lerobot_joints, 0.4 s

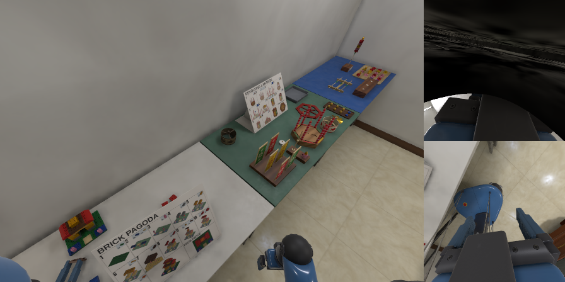R joints 2 -33 136 0 -103 0, 232 -221 156, 0 0 -100, -3 -100 0, 94. L joints 99 10 41 80 -88 50, 251 551 53, 99 7 -16, -7 100 0, 31. Torso joints 743. Base. Camera 110 0 929, 68 0 -73, 0 -100 0
{"right_j1.pos": 1.9, "right_j2.pos": -33.0, "right_j3.pos": 136.1, "right_j4.pos": 0.0, "right_j5.pos": -103.0, "right_j6.pos": -0.3, "right_grip.pos": 100, "left_j1.pos": 98.6, "left_j2.pos": 10.2, "left_j3.pos": 40.8, "left_j4.pos": 80.2, "left_j5.pos": -87.9, "left_j6.pos": 50.5, "left_grip.pos": 33, "t1.pos": 743.5, "forward.pos": 0.0, "left.pos": 0.0, "turn_left.pos": 0.0}

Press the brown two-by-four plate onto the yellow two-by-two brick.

{"right_j1.pos": 2.0, "right_j2.pos": -33.0, "right_j3.pos": 136.1, "right_j4.pos": 0.0, "right_j5.pos": -102.9, "right_j6.pos": -0.3, "right_grip.pos": 100, "left_j1.pos": 98.6, "left_j2.pos": 10.2, "left_j3.pos": 40.7, "left_j4.pos": 80.2, "left_j5.pos": -87.8, "left_j6.pos": 50.4, "left_grip.pos": 49, "t1.pos": 743.4, "forward.pos": 0.1, "left.pos": 0.1, "turn_left.pos": 0.0}
